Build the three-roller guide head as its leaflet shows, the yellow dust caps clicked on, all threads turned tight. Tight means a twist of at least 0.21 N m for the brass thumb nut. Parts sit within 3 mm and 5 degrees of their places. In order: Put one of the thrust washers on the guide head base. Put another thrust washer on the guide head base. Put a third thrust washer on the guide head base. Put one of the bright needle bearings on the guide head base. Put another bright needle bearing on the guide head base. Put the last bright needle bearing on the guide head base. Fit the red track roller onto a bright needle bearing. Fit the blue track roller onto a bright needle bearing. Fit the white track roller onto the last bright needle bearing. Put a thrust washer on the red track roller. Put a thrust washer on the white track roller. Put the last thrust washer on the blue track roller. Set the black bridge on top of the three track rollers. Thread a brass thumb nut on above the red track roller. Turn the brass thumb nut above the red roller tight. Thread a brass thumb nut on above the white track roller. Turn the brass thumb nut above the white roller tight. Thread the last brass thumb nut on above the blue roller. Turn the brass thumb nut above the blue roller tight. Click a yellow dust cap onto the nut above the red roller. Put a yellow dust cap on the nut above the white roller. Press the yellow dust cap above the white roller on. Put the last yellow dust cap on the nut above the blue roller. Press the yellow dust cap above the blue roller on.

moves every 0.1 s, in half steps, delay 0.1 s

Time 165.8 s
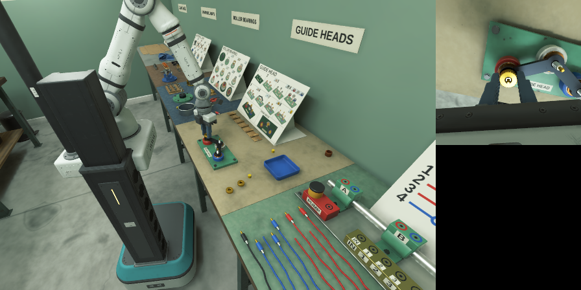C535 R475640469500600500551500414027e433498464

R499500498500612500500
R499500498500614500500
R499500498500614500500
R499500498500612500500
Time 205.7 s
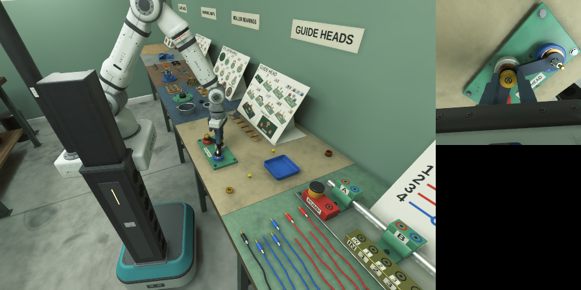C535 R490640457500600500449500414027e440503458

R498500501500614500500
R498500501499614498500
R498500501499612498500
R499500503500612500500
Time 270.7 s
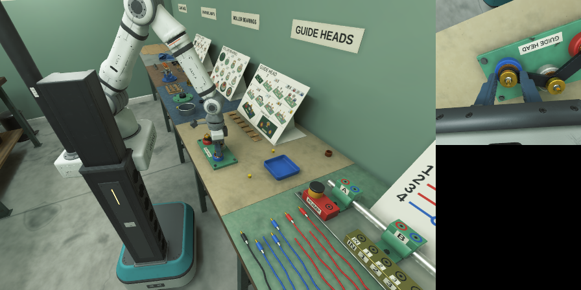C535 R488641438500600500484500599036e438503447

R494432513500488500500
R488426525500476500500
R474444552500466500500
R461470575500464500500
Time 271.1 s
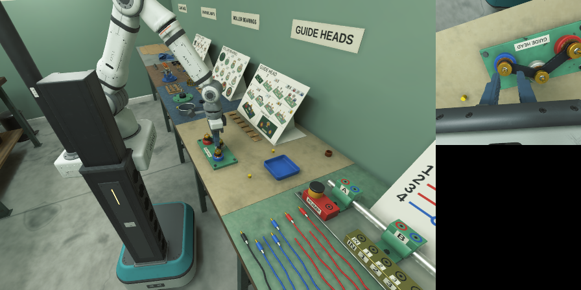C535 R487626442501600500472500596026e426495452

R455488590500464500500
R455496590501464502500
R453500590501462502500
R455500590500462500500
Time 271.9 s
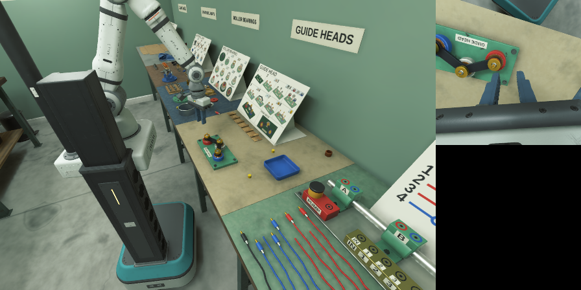C535 R467624480500600499426501567026e414489468

R454500592500464500500
R454500592501462502500
R456502592503462501500
R456500592503464501500
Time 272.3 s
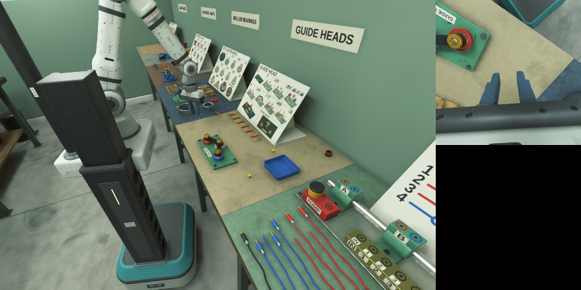C535 R457624500500600499410501544026e409489476

R455500590501464502500
R456500592501462502500
R456502592503462501500
R456502592502464499500
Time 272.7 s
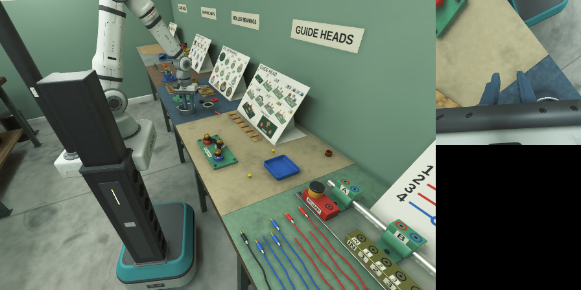C535 R447624519500600499402500517026e406490485

R456500594500464500500
R456500594501464502500
R456500594501464502500
R456502592503462501500
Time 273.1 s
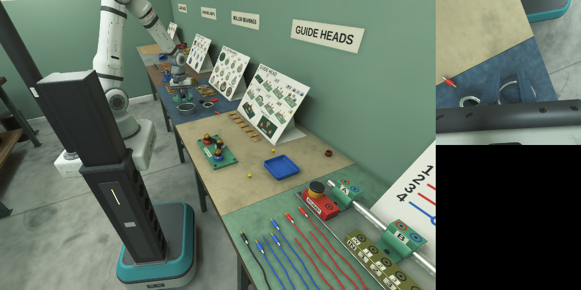C535 R437624539500600499400500490026e403492494

R454502592503462501500
R456502592501464502500
R456506592500464500500
R457516589500464500500
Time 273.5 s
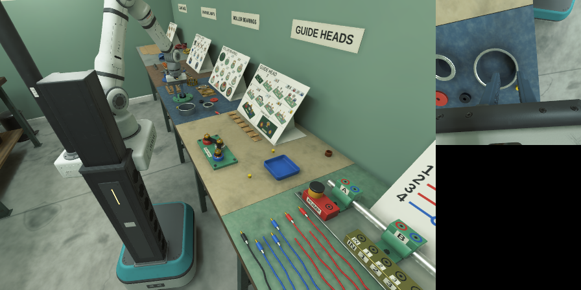C535 R427624559500600499407500464026e400496505

R463536576501464502500
R472556559501466502500
R484572533503468501500
R494576513502472499500
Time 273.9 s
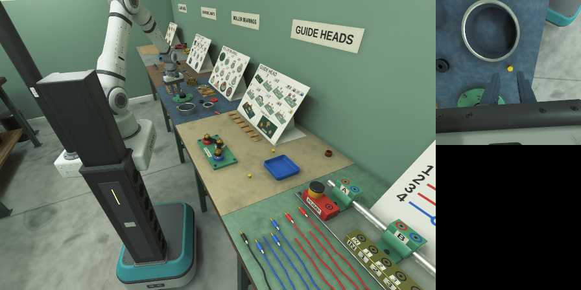C535 R419634573500600499420499440026e400505518

R499566503502480499500
R500550500
R499526498500498500500
hold
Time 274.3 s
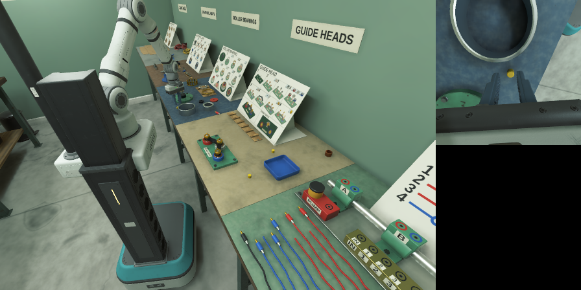C535 R419647574500600500427500431026e401511525

hold
hold
R502500499
hold
R502500499
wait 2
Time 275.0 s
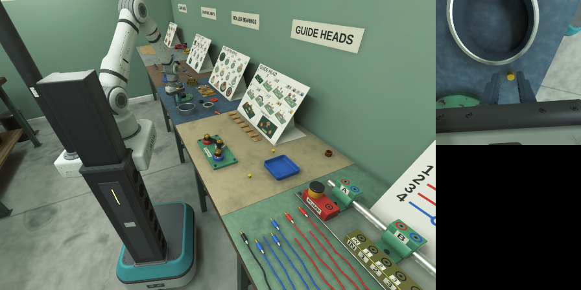C535 R419647574501600500427500431026e402511525

hold
R493512505
R486524507
R487530506
R494528502
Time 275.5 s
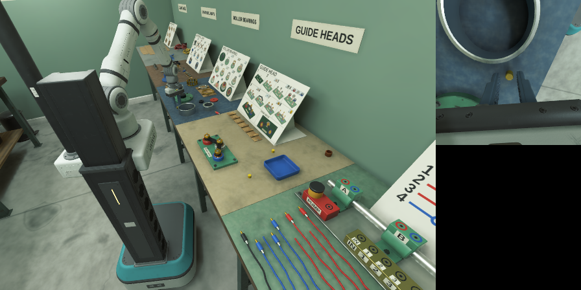C535 R417651575501600499427500431026e401514528

R500518500
hold
hold
R499498498501500502480
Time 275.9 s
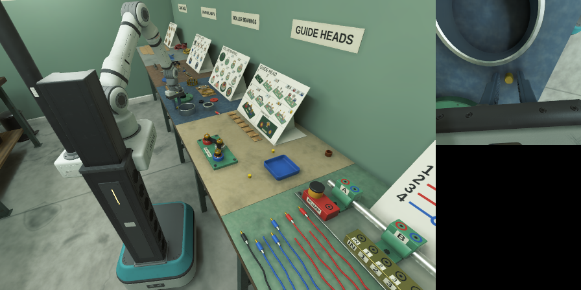C535 R417653575501600500427500431026e402515529

hold
hold
hold
hold
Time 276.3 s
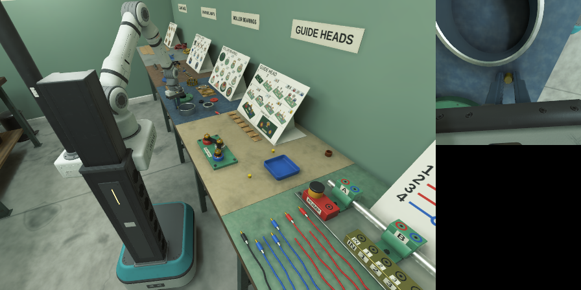C535 R417653575500600500427500431013e402515529

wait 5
R498500501
hold
hold
hold
R500474500
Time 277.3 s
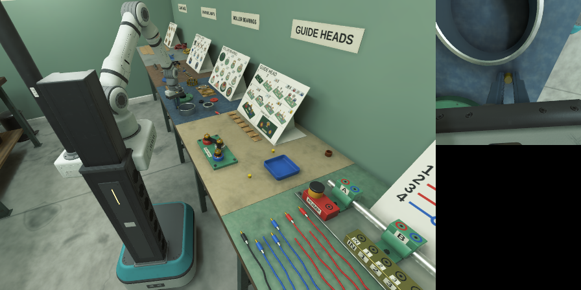C535 R417653575500600500427500431013e402515529

R500446500
R500420500500498500500
R501410497
R509410484499498498500
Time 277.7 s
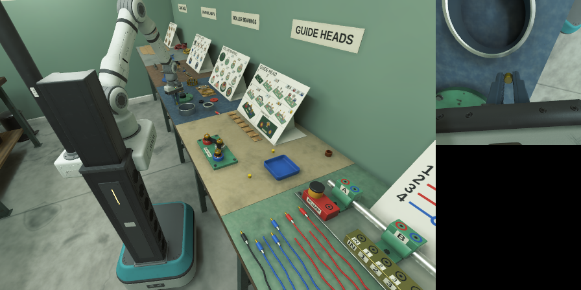C535 R417641575500600500428500431013e399506520

R519418468500498500500
R533438442500498500500
R544460419500496500500
R550482406
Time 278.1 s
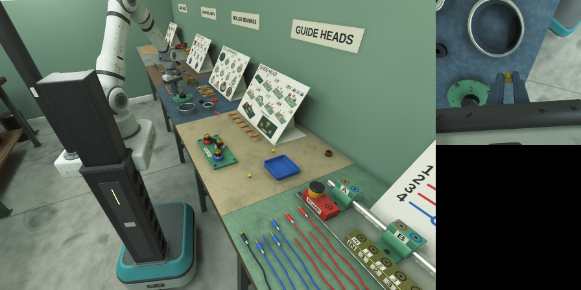C535 R422625566500600500429500430013e399496506

R551494404498498501500
R552500401498498501500
R554500401
R552500401499496498500
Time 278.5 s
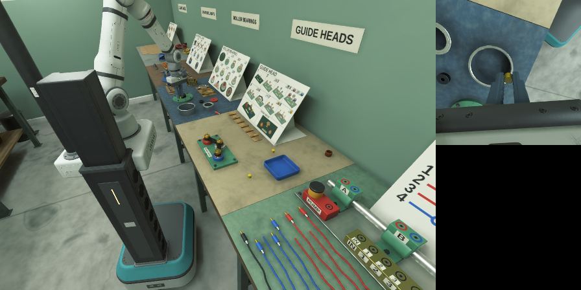C535 R433624545499600500430500428013e403492494

R553500403
R553500403
R555500402498498501500
R555500402498496501500
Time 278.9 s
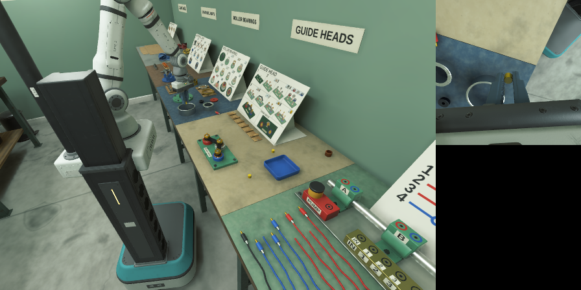C535 R445624524500600501432500427013e406490484

R553500403
R553500403499498498500
R555500402499496498500
R555500402
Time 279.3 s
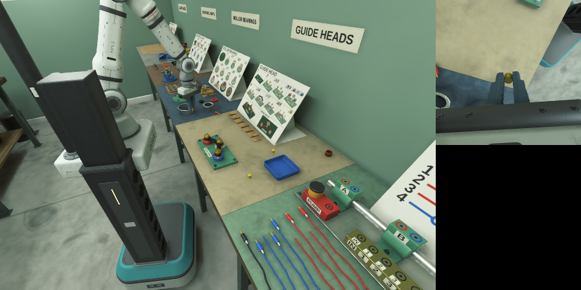C535 R456624503499600501433500426013e411489475

R555502402497498499500
R555502402497498499500
R555504402498496501500
R553516409
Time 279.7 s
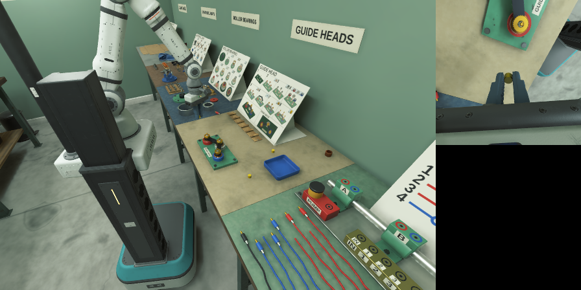C535 R468624482500600500435500424013e416490467

R546530420499498498500
R532540451499498498500
R514542478
R505528496
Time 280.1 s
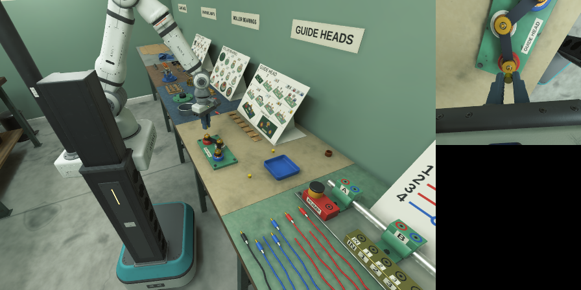C535 R476631468500600501436500423013e426494463

hold
hold
hold
hold
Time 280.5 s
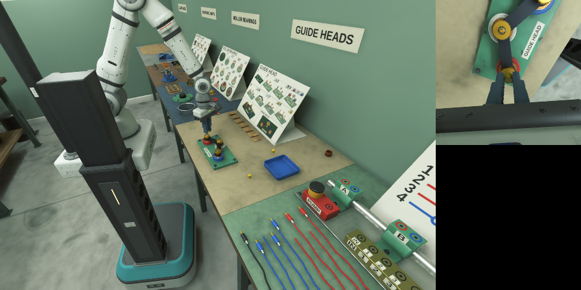C535 R476633468500600500436500423013e427495463

hold
R493506505
R489512510
R493518509
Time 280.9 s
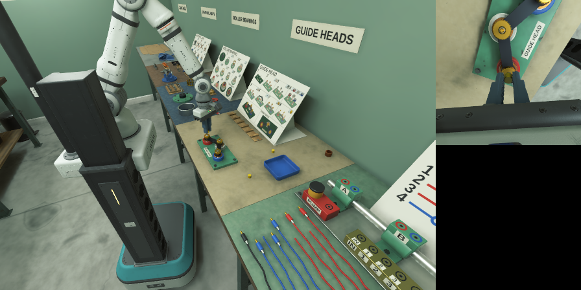C535 R475634468500600500436500423013e428495464

R497520503
R499518498
R500514500
R500514500
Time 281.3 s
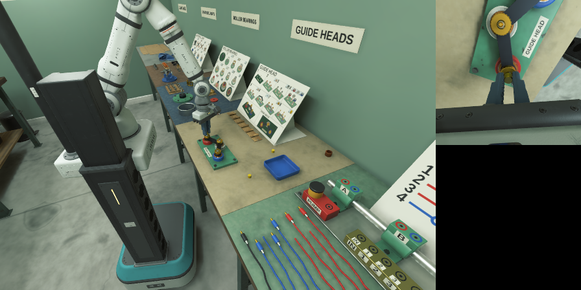C535 R475637469500600500436500423013e430497464

R500516500
R500518500
hold
hold
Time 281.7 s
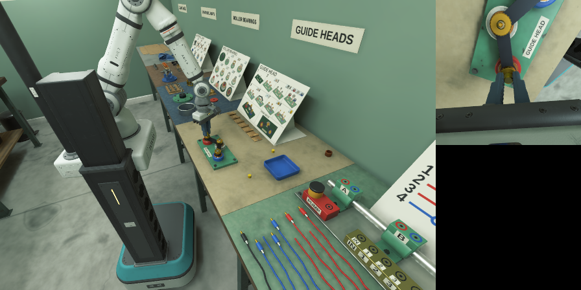C535 R475638469500600500436500423014e431497464

hold
R500506500
R500498500
hold
hold
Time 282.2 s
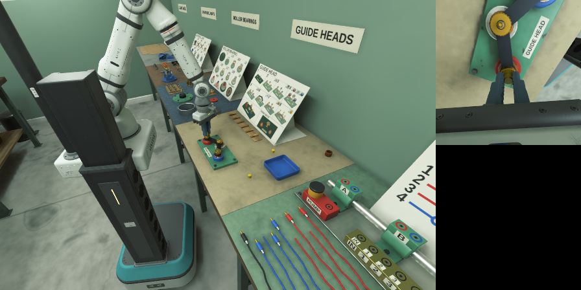C535 R475638469500600500436500423013e431497464

hold
hold
R500498500500500500510
hold
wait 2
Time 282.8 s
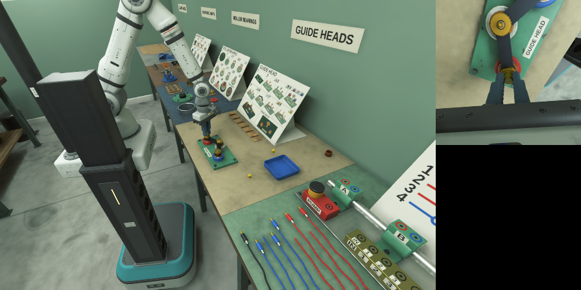C535 R475638469500600500436500423022e431497464

hold
hold
R500486500
R500464500
R512448498500500500503
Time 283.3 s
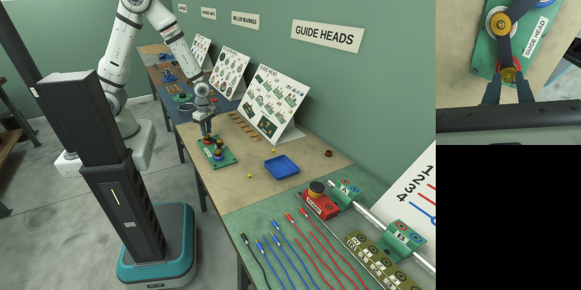C535 R475636469500600500436500423023e428495464

R533442493500502500500
R562452485
R584472479500504500500
R598488477
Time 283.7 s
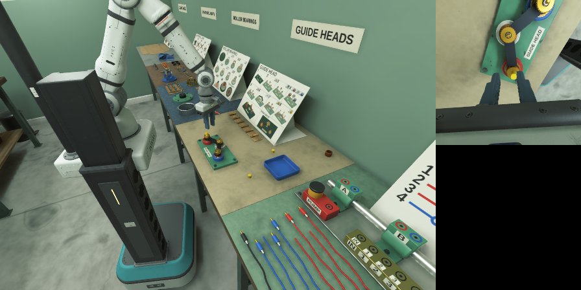C535 R484625467500600500435500424026e426494462

R604498476498504501500
R604500476500504500500
R601502475500504500500
R601502475499504498500
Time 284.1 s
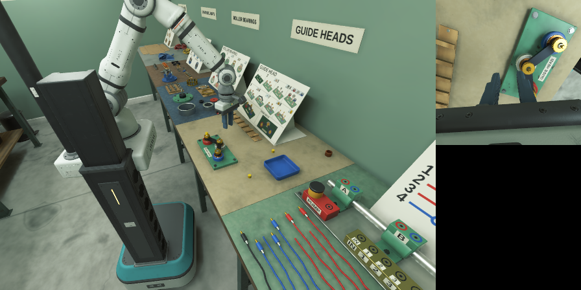C535 R506624462499600500433500426026e440503460

R603502475499504498500
R603500475499504498500
R601500475500504500500
R600506476500504500500
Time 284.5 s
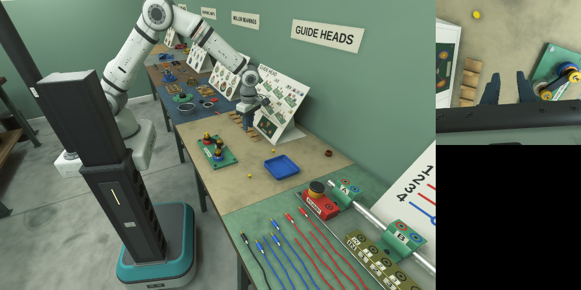C535 R528624456500600500431500428026e453515457

R600514478499504498500
R590530479
R569550485499502498500
R543566489499504498500
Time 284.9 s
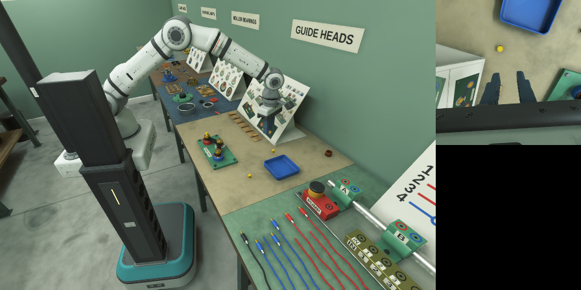C535 R548628452499600500429500429026e465532455

R520574495
R506568498
R502556499
R500536500500502500500
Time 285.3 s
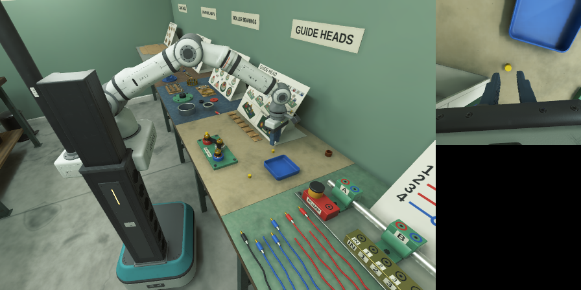C535 R552643451500600500428500431026e470541454

hold
hold
R500498500
hold
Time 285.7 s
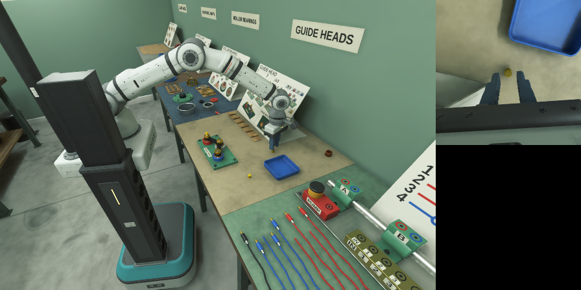C535 R552646451499600500427500431026e470543454

R501508502
R497520503
R497528503
R499530503
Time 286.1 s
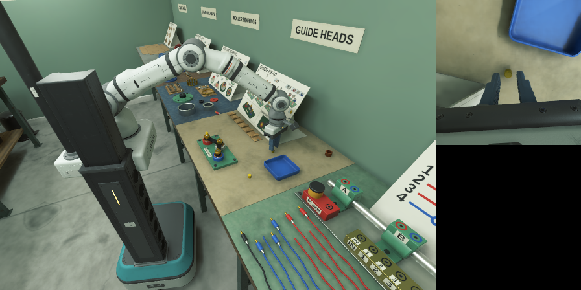C535 R551649451500600500427500431026e471544455

R498522501
R500510500
hold
R500500500
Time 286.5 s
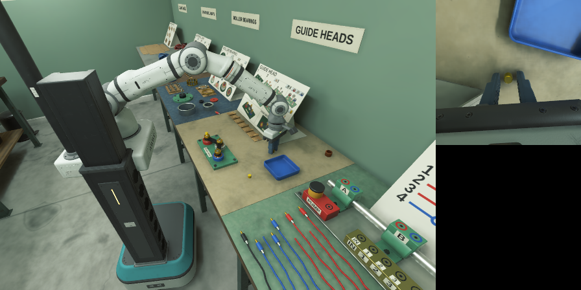C535 R551653451500600500427500431026e472546455

R500500500500500500480
hold
hold
hold
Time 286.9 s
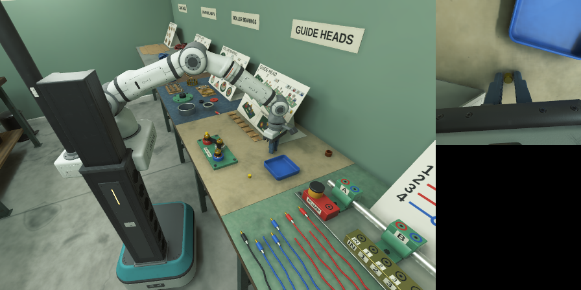C535 R551653451499600500427500431013e472546455

hold
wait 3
R500474500
R500446500
R500422500
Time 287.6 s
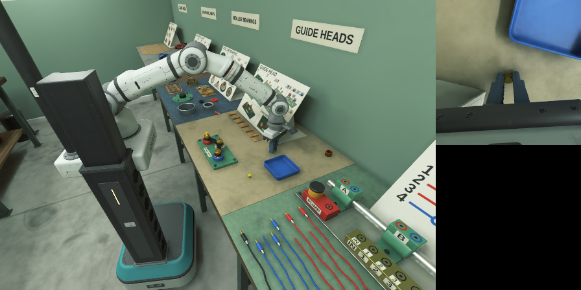C535 R552650451500600500427500431013e471543455

R496414501
R484412501
R465418504
R438436505
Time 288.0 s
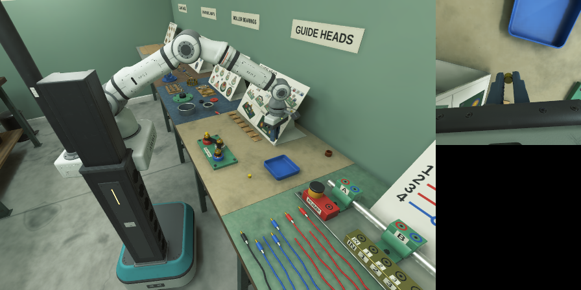C535 R549632451500600500427500431013e464530455

R413458507
R395480509
R391492510
R391498508
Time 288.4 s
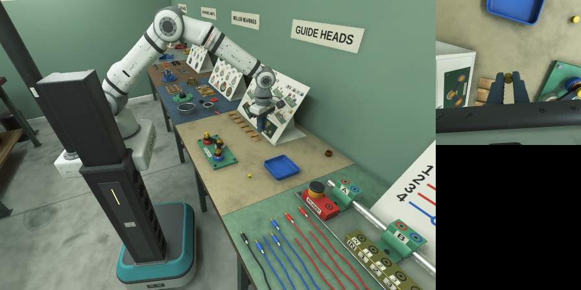C535 R530624453500600500427500431013e450513456

R391500508
R389500509
R391504510
R401518509
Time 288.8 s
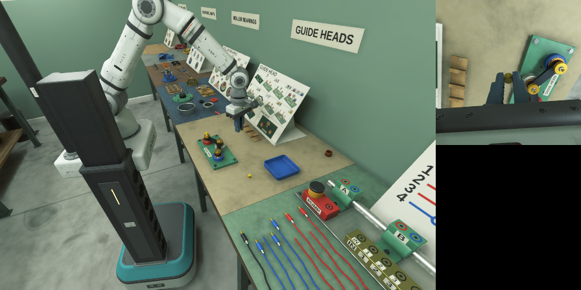C535 R507624455500600500427500431013e437501457

R416530508500498500500
R447538506
R477538502
R496526499
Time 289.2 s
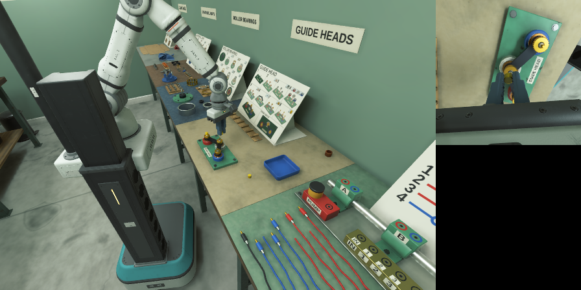C535 R492631456500600500428500431013e435499457

hold
R500500500
hold
hold
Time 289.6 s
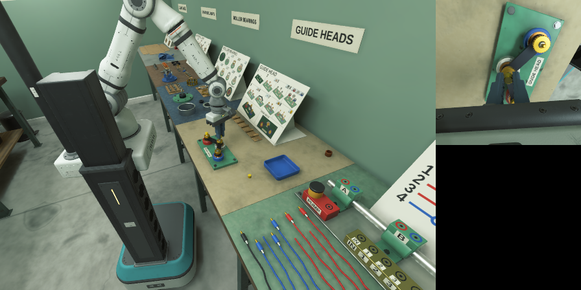C535 R492633456500600500428500431013e435500457

hold
R494506506
R491514510
R492518507
